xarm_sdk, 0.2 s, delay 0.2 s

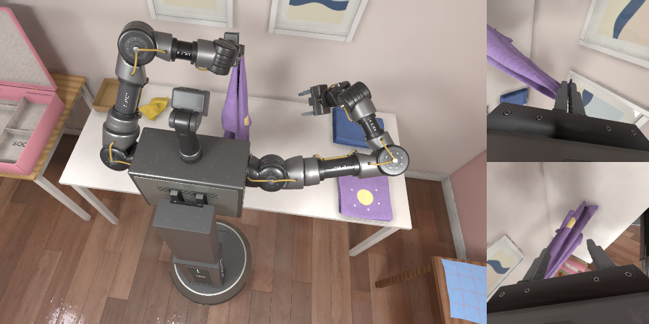R 437 -367 1363, 35 54 -77, -78 -29 -55, 70. L 529 -68 1529, 81 -3 -58, 58 7 81, 4. Base. Camera -412 -193 2344, 48 3 -88, 13 -99 4
right.set_servo_cartesian([437.1, -367.0, 1363.2, -144.2, 18.5, -56.7])
right.set_gripper_position(543)
left.set_servo_cartesian([529.5, -68.1, 1529.3, 125.5, 4.1, 90.7])
left.set_gripper_position(35)
base.move(0.0, 0.0, 0.0)

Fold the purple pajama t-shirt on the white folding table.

right.set_servo_cartesian([437.0, -366.9, 1363.3, -144.2, 18.5, -56.7])
left.set_servo_cartesian([529.2, -68.1, 1529.6, 125.5, 4.2, 90.8])
left.set_gripper_position(0)
